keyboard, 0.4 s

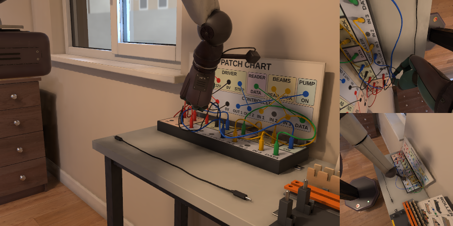R 86 188 862, 0 46 89, -24 86 -44, 0, tips 15 36 125, 16 57 126, 7 45 63, -10 43 56, -22 42 51. Base. Camera 332, 0 25 97, 100 -1 0

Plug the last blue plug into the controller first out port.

> d11 r13 w4 k8 q2 l13 x1
